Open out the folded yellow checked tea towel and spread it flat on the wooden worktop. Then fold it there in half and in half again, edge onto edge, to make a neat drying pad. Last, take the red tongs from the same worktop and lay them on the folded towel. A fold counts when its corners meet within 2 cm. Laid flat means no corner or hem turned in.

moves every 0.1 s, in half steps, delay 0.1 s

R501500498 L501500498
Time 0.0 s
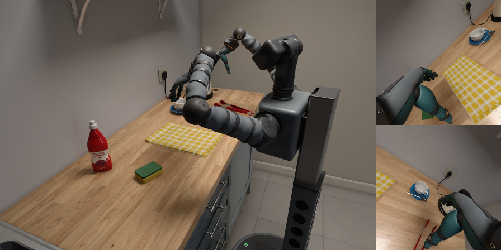C527 R539597599500600500418500557096t515488623i521606624m504606625r487607622l472604602e610591587 L496599499500600500582500443096t515512623i521394624m504394625r487393622l472396602e504578424

R502496496 L501496498
R502486496e497488501 L501488498e499488502
R502474496e497476501 L502476496e499476502
R501464498e497464501 L502464496e499466502
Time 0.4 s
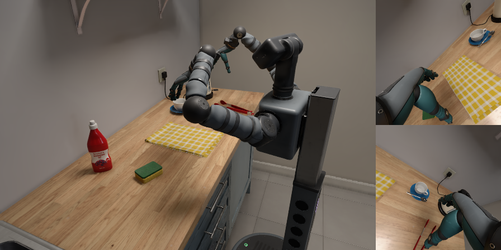C527 R539595599500600500418500557096t515488623i521606624m504606625r487607622l472604602e610590587 L496597499500600500582500443096t515512623i521394624m504394625r487393622l472396602e504577425

R501456498e496458500 L502456496e498460504
R501446498e492452498 L503448499e500454504
R502448496e494454499 L503450499e500454504
R502456496e497458501 L501456498e499458502
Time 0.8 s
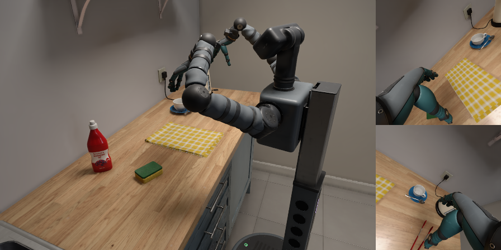C527 R539584599500600500418500557096t515488623i521606624m504606625r487607622l472604602e610580587 L496586499500600500582500443096t515512623i521394624m504394625r487393622l472396602e504568425

R501458498e497458501 L502456496e499458502
R503456499e498458499 L502456496e499458502
R502458496e498460499 L501460498e499460502
R502460496e497462501 L501462498e498462504
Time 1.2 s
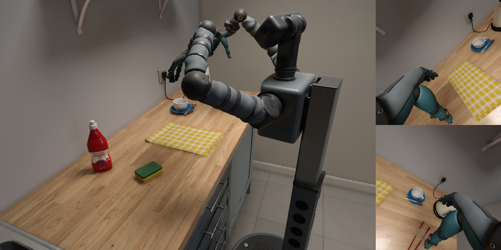C527 R539575599500600500418500557096t515488623i521606624m504606625r487607622l472604602e610571587 L496577499500600500582500443096t515512623i521394624m504394625r487393622l472396602e504559425

R501460498e497460501 L502460496e498460504
R501460498e497460501 L504458497e499460502
R502460496e497460501 L503460499e499460502
R504458497e497460501 L501460498e499460502
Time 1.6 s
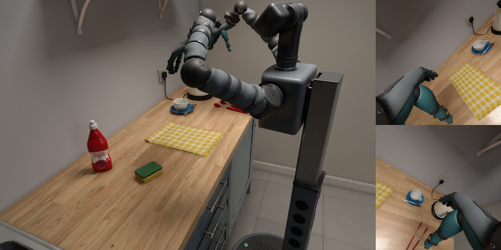C527 R539566599500600500418500557096t515488623i521606624m504606625r487607622l472604602e610562587 L496568499500600500582500443096t515512623i521394624m504394625r487393622l472396602e504550425

R503458499e497458501 L501458498e499460502
R501460498e497460501 L502458496e499460502
R502460496e497460501 L502460496e499460502
R502464496e499462502 L502466496e497462501
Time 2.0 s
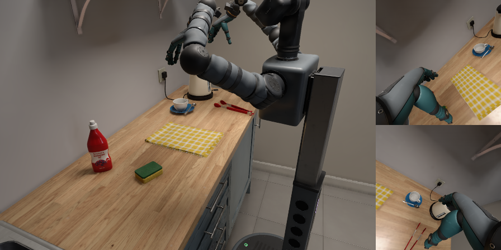C527 R539557599500600500418500557096t515488623i521606624m504606625r487607622l472604602e610553587 L496559499500600500582500443096t515512623i521394624m504394625r487393622l472396602e504541425

R502474496e501470503 L501474498e496468500
R501486498e499484502 L501486498
hold
hold
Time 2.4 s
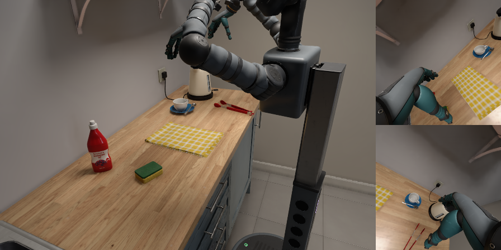C527 R539553599500600500418500557096t515488623i521606624m504606625r487607622l472604602e611546587 L496554499500600500582500443096t515512623i521394624m504394625r487393622l472396602e504534424

R502498496
L504498497
Lr500501500
L499506493t500494501i500506501m500506500r500506500l500504502
L495516488500502500500t500490501i500510501m500511500r500511500l500508504
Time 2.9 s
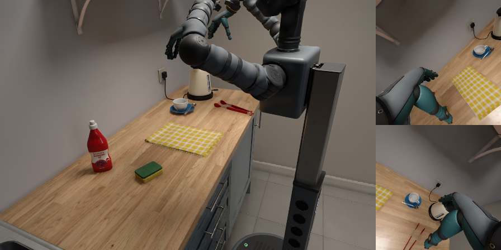C527 R539553599500600500418500557096t515488623i521606624m504606625r487607622l472604602e610546587 L496554499500600500582500443096t515512623i521394624m504394625r487393622l472396602e504534424

L484534480t500486503i500508502m500506500r500506500l500505503
L474556468500504500500t500498500i500501500m500501500r500501500l500498499
L467574460500506500500t500499500i500501500m500501500r500502500l500499500
L463582455502506501500t500486500i500508500m500506500l500503501
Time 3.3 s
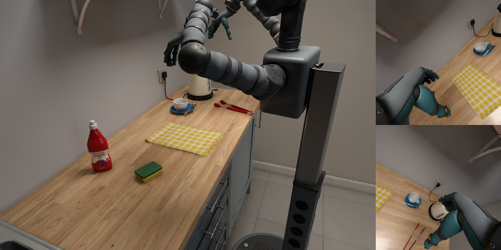C527 R539553600500600500418500557096t515488623i521606624m504606625r487607622l472604602e610546587 L492564494500600500580500441084t515501625i521403626m504401625r488401622l472400605e503544416

L462586452502506501500t500500499i500500499m500503500r500502500l501500500
L462586452500508500500t500493500i500503500m500503500r500501500l500502501
L462588452500508500500t500508499i500497499m500499500
L461586454500506500500i500499500
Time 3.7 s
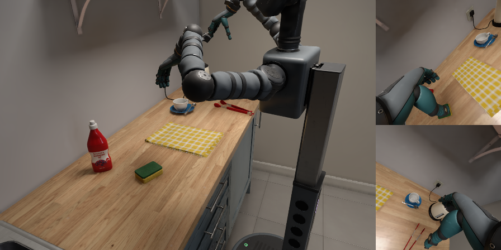C527 R539552599500600500418500557096t515488623i521606624m504606625r487607622l472604602e610546587 L483583484500600500577500436075t515496625i521407626m504406625r488404622l472402605e509558403

L463586455499506502500
L463586455499506502500
L461586454500506500500
L461586454500506500500
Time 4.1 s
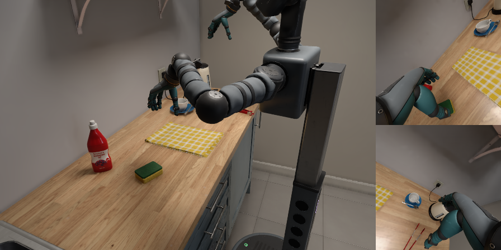C527 R539552599500600500418500557096t515488623i521606624m504606625r487607622l472604602e610546587 L475601475500600500574500433082t515501624i521405625m504405625r488404622l472403606e515565396

L461588454502506501500
L463586455502506501500
L465580456499506502500
L469574460499506502500
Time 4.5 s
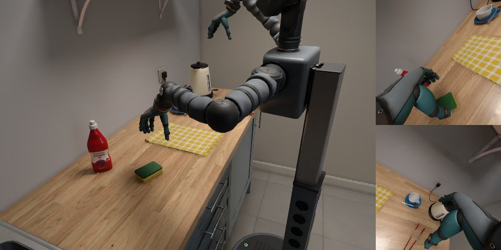C527 R539552599500600500418500557096t515488623i521606624m504606625r487607622l472604602e610546587 L466620465501600500571500429082t515501624i521405625m504405625r488404622l472403606e520568392

L476558469
L484538480502502501500
L494518490
L499504497
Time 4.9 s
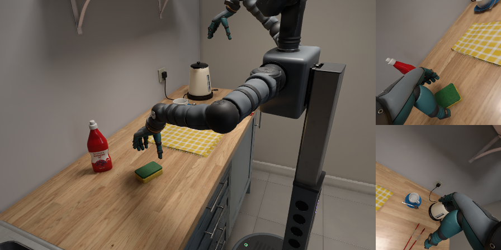C527 R538552599500600500418500557096t515488623i521606624m504606625r487607622l472604602e610546587 L460633458500600501569500427082t515501624i521405625m504405625r488404622l472403606e519568392

L503498499499500502500
hold
hold
L500504500
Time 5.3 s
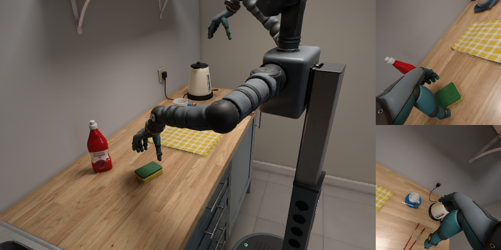C527 R539552599500600500418500557096t515488623i521606624m504606625r487607622l472604602e610546587 L460634458500600500568501427082t515501624i521405625m504405625r488404622l472403606e519568392

L496512500
L489526499
L481542497
L481550497498500499500
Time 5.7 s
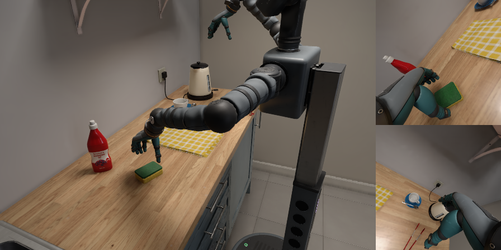C527 R539552599500600500418500557096t515488623i521606624m504606625r487607622l472604602e610546587 L458637458500600500568501427082t515501624i521405625m504405625r488404622l472403606e518568393

L486550497
L492548498
L498546499
L501538498
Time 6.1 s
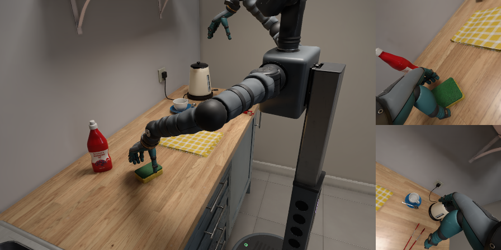C527 R538553599500600500418500557096t515488623i521606624m504606625r487607622l472604602e610546587 L455649457500600500568499427082t515501624i521405625m504405625r488404622l472403606e513570398

L503526499
L503514499
hold
hold
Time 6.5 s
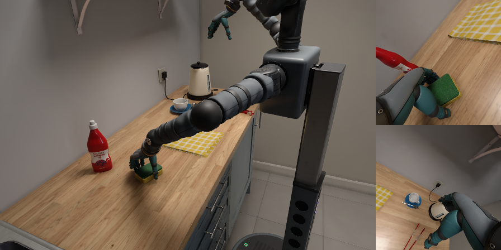C527 R539552599500600500418500557096t515488623i521606624m504606625r487607622l472604602e610546587 L454655457500600500568499427082t515501624i521405625m504405625r488404622l472403606e510571400

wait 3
L504496500
hold
hold
Lt500499500m500501500r500501500l500498499
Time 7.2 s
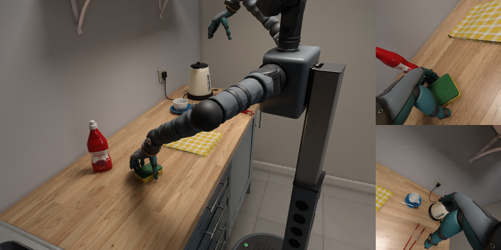C527 R539552599500600500418500557096t515488623i521606624m504606625r487607622l472604602e610546587 L455655457500600500568500427082t515501624i521405625m504405625r488404622l472403606e511571400

Lt500493500i500506500m500506500r500506500l501503501
Lt500488500i500512500m500512500r500512500l501507503
Lt500488500i500511500m500512500r500512500l500506503
Lt500488500i500511500m500512500r500512500l500508502
Lt500489500i500511500m500511500r500510500l500511501
